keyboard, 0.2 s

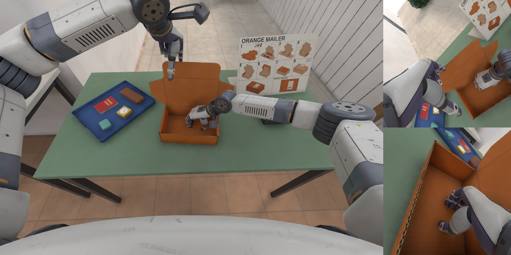R 26 608 437, 0 100 1, -94 0 35, 41, tips 15 20 124, 21 77 125, 5 76 125, -12 78 122, -28 81 109. L -50 292 448, -2 100 -7, -20 -7 -98, 71, tips 15 12 123, 16 -105 124, 6 -44 75, -10 -40 66, -21 -39 60. Base. Head 0 55. Camera 1405, 0 81 58, 100 0 0

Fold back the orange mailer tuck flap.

R> z4 L> f1 w3 x3 thumb 0 -3 1 index -1 2 1
